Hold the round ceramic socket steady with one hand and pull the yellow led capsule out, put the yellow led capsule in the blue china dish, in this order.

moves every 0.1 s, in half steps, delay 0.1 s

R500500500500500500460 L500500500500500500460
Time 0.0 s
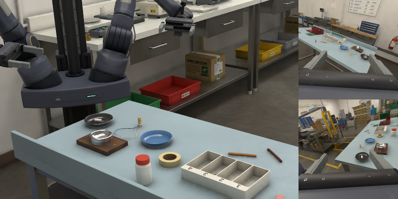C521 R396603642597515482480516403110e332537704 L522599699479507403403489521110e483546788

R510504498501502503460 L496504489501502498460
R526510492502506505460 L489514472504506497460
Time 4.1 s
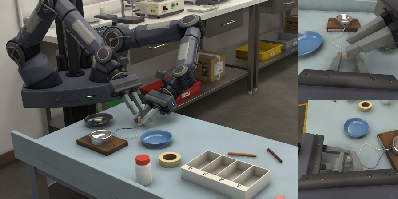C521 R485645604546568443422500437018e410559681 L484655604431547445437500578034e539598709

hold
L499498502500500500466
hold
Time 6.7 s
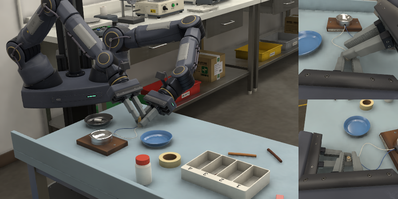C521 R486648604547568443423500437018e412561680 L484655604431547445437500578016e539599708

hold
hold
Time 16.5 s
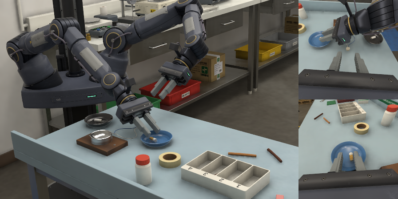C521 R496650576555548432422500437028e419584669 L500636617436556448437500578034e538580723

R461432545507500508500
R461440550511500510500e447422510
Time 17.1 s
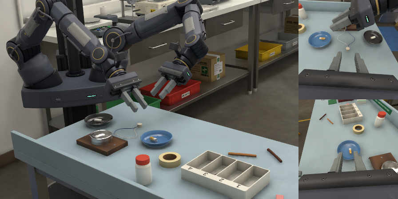C521 R487634587552557436422500437028e407563674 L500635617436556448437500578034e538580723

hold
hold
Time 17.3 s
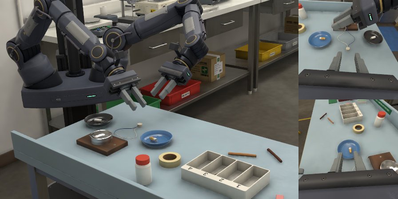C521 R486634588552557436423500437028e406562674 L500636617436556448437500578034e538580723

hold
hold
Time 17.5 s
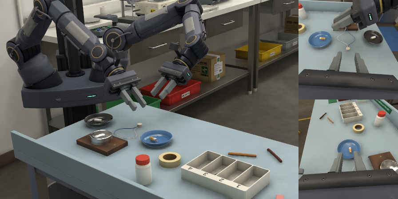C521 R486634588552557436422500437028e406562673 L500636617436556448437500578034e538580723

hold
hold
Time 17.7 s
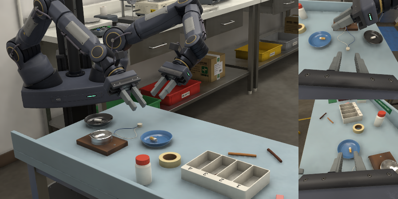C521 R486633588552557436422500437028e406562673 L500636617436556448437500578034e538580723

hold
hold
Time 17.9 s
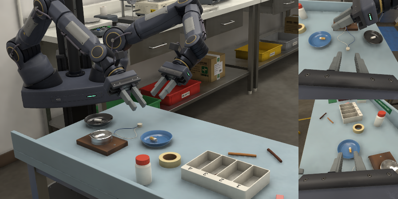C521 R486633588552557436422500437028e406562673 L500636617436556448437500578034e538580723

hold
hold
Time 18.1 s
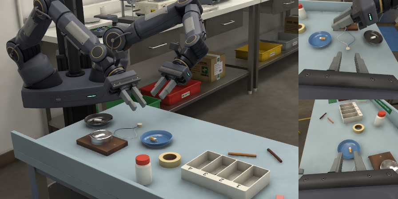C521 R486633588552557436422500437028e406562673 L500636617436556448437500578034e538580723

done
